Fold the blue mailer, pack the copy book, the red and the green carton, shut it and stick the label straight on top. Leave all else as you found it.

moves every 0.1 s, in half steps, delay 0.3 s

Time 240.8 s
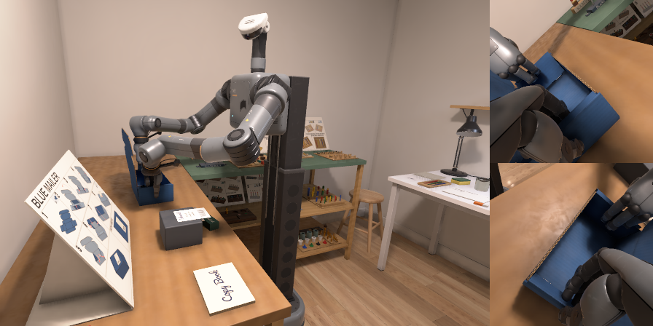C515 R388594555478589540541546421008t516531623i524554622m506556622r486543556e432546627 L413602510497600500535501406007t519463623i525439624m506441622r486457555e497539445

R501516490m500500499
R499518490t502516496
R499518490i500499500m500501501
R499518492
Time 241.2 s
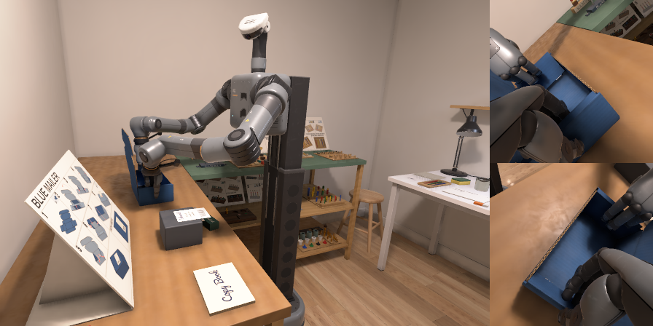C515 R389595555478589540541546421011t516529623i524555623m506557622r486543556e432546627 L413602509497600500535501406007t519463623i525439624m506441622r486457555e497539445

R501516492
R501516492t503517495
R499516492
Ri500501500
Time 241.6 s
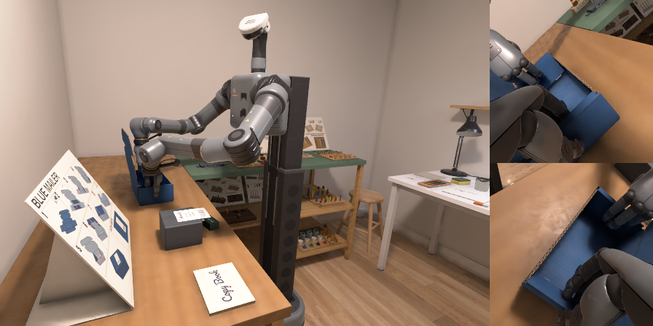C515 R389596555478589540541546421013t516528623i524556623m506558622r486543556e432546626 L413602509497600500535501406007t519463623i525439624m506441622r486457555e497539445

hold
hold
R495512495487498492500
R490510499475498483500t503518495i500499500
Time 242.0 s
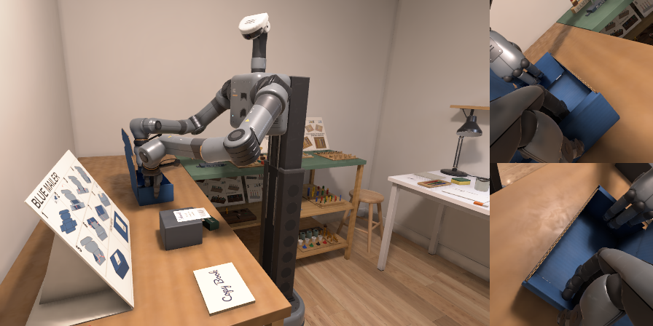C515 R389596555478589540541546421013t516528623i524556623m506558622r486543556e433546626 L413602509497600500535501406007t519463623i525439624m506441622r486457555e497539445

R486508502469498480500m500499500
R484510502467500481500
R486514502469500482500i500497499m500498499
R488518502474500486500t501514496
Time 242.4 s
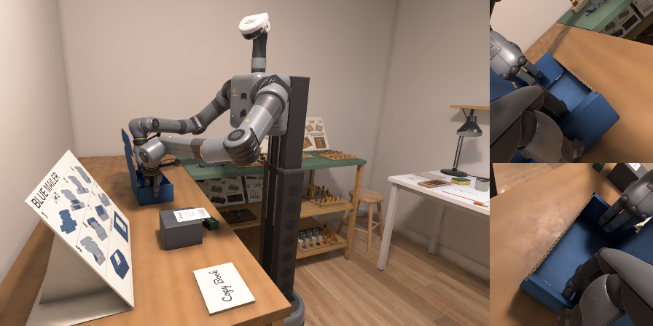C515 R388596555484594530545534417012t517530623i524557623m506559623r486543556e434547628 L413602509497600500535501406007t519463623i525439624m506441622r486457555e497539445

R488522504476500485500i500496499
R488524504478500487500m500498499 L506540497
R490522501487500492500
hold
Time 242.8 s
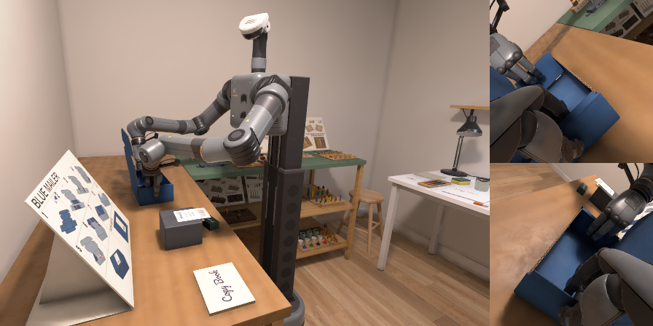C515 R387597555495599509547510412009t518533622i524558623m506558622r486543556e437548631 L413602509497600500535501406007t519463623i525439624m506441622r486457555e497539446

R494516499t500510497i500494498
R494516499500500498500
hold
hold
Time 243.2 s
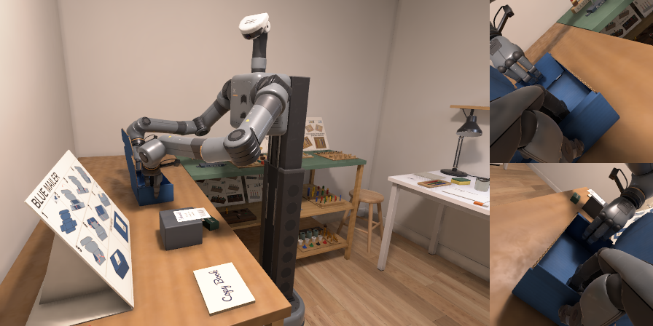C515 R386598556499600500548501412008t518534622i525558624m506559622r486543556e438549632 L413602509497600500535501406007t519463623i525439624m506441622r486457555e497539446

hold
R493518497t501513496i499493497m500496499
R493522497i499492497
R494526499t501515495i499492497m500495499
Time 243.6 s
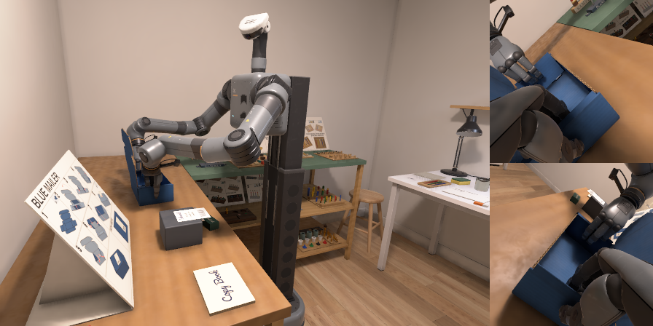C515 R386598556499600500548500412008t517534622i525558623m506559622r486543556e438549632 L413602509497600500535501406007t519463623i525439624m506441622r486457555e497539446

R496530499
R495528497
R495528497
R496532499i500495499m500497499
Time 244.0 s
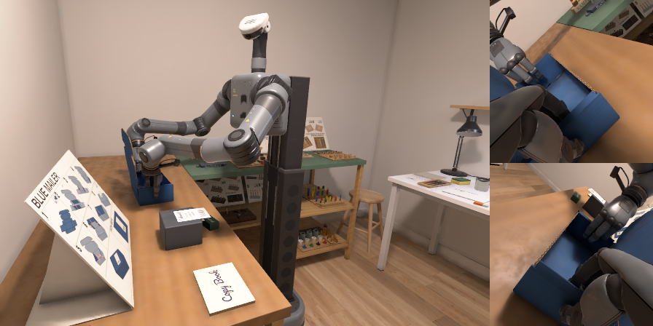C515 R386600556499600500548500412005t517535622i524556622m506557622r486543556e438549632 L413602509497600500535501406007t519463623i525439624m506441622r486457555e497539446

R496534499
R496536499
L504542497
R496538501
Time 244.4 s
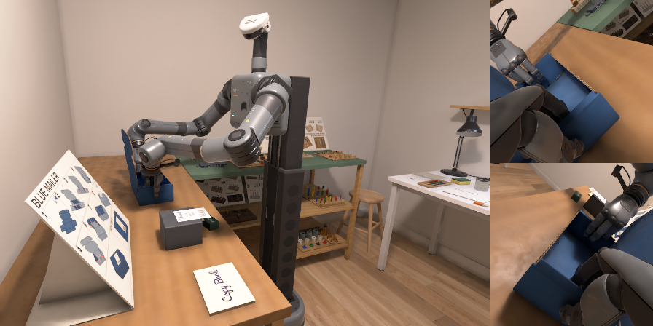C515 R386601556498600499548500412006t517534622i524556623m506556622r486543555e439550631 L413602509497600500535501406007t519463623i525439624m506441622r486457555e497539446

hold
R496538501
R496540501
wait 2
Rt501513496i500498499m500499500
R496542501t501511497m500501500
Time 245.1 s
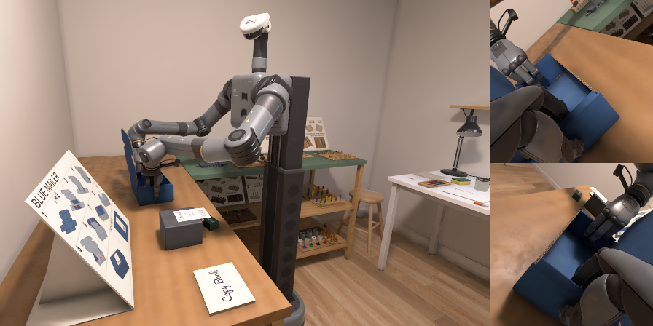C515 R386601555496600499548501412006t517533622i524555623m506556622r486543555e439550632 L413602509497600500535501406007t519463623i525439624m506441622r486457555e497539446

R496544501t501509498i500499500m500501501
Rt501508498i500500501m500502501
Rt501508498
R496540503i500501500
R496540503t501509498m500501500
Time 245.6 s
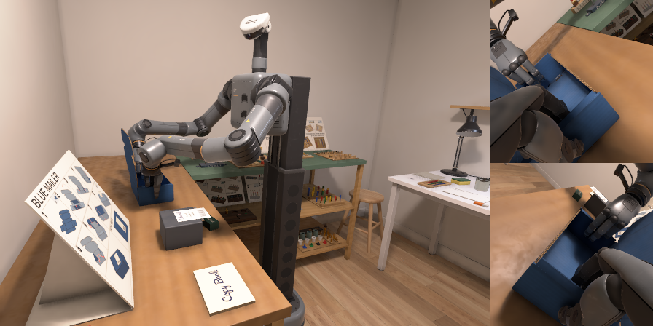C515 R386601555496600499548501412008t517532623i524555623m506557622r486543554e439550631 L413602509497600500535501406007t519463623i525439624m506441622r486457555e497539446

R496538503
R496540503t501509498
R496540503
R490508497500500498500
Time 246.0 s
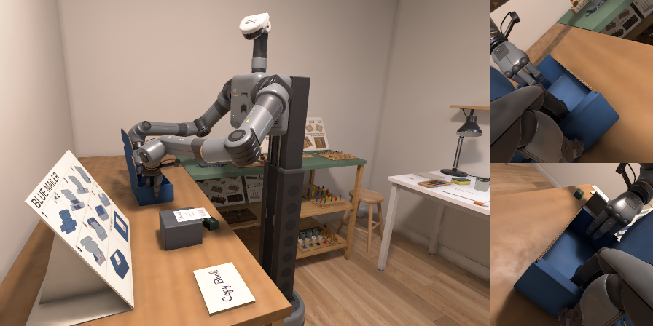C515 R386603555496600499548501413011t517529623i524556623m506558623r486543555e439550631 L413602509497600500535501406007t519463623i525439624m506441622r486457555e497539446

hold
hold
hold
hold
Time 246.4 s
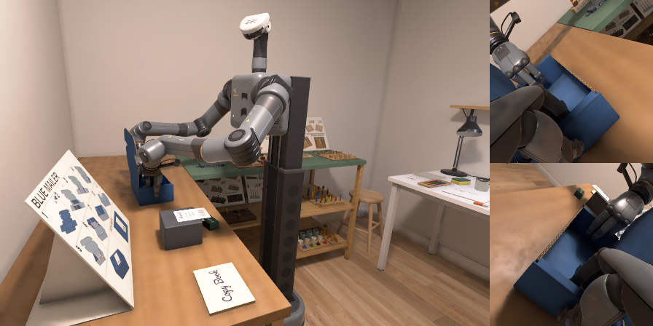C515 R386603555494600499549502413012t517530623i524557623m506559623r486543555e439550631 L413602509497600500535501406007t519463623i525439624m506441622r486457554e497539446

hold
R496516499501502494500
R498528498503502492500
R498538500503502490500t501508498
R500546502504502487500
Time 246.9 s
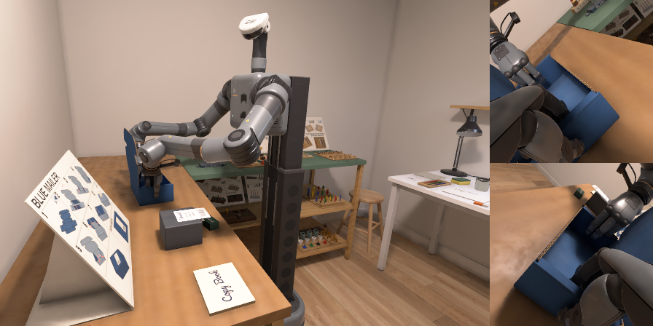C515 R385603555495600499549501413011t517530623i524557623m506559623r486543555e439550631 L413602509497600500535501406007t519463623i525439624m506441622r486457554e497539446

R490506497500500498500
R490506499500500500500
hold
hold
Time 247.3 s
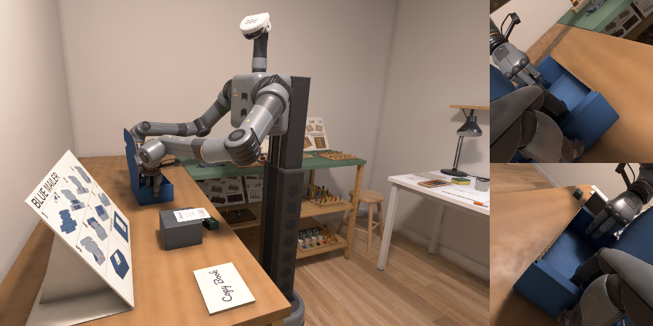C515 R386603555496600499548501412014t516528624i524557623m506559623r486543554e439550630 L413602509497600500535501406007t519463623i525439624m506441622r486457555e497539446

hold
hold
hold
hold
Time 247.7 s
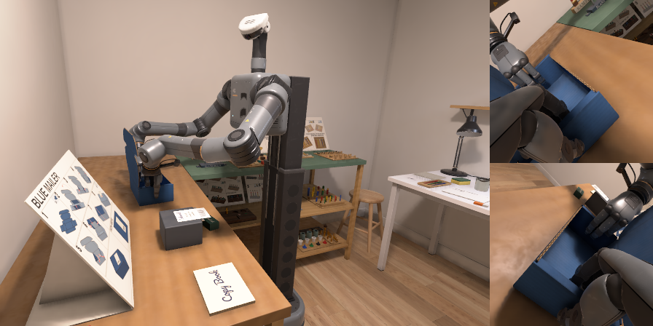C515 R385603555494600499549501413012t517529623i524557623m506559623r486543556e439550631 L413602509497600500535501406006t519463623i525439624m506441622r486457554e497539446

hold
R495510497
R498516498501500496500
R498526498501500494500
R500534500503502492500
R502540502503502490500
R503546504504502487500
R503550506504502485500
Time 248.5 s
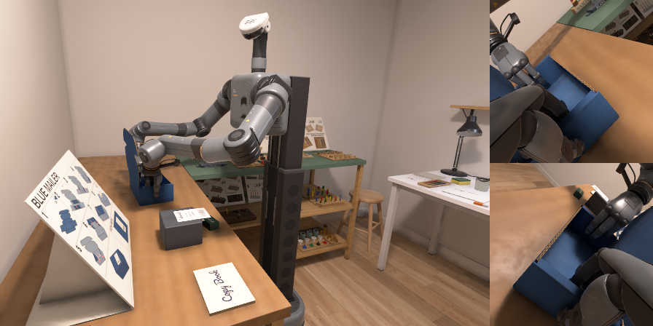C515 R385603555495600498549501413013t517529624i524557623m506559623r486543555e439550631 L413602509497600500535501406006t519463623i525439624m506441622r486457554e497539446

R503550508
R503548508
R501546510 L505544495
hold
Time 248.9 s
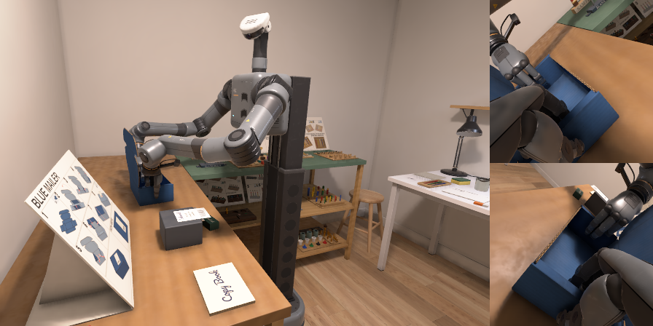C515 R386603554496600499549501413015t516526624i524557623m506559623r486542553e438550630 L413602509497600500535501406006t519463623i525439624m506441622r486457555e497539446

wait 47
Rt501512497
R503542508t502519495i500497499m500497499r500500505
R503540508t503527491i499493497m500494497
R503538508r500500504
R503536508
